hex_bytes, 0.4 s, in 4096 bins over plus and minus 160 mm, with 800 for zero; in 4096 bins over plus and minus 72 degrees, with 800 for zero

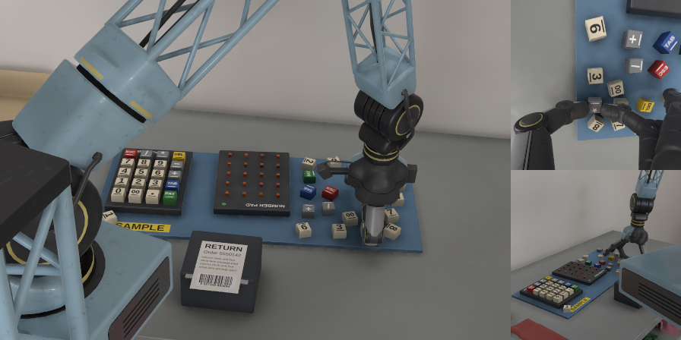R 229 970 1186, 0 99 14, 5 -14 99, 16, tips 0 -22 158, 30 116 164, 0 17 159, -30 116 164. Camera 998, 2 58 81, 100 -3 0

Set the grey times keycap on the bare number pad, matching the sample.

AC791B6518017A5A55FF880081B7F680078684D8007E37F580078784D
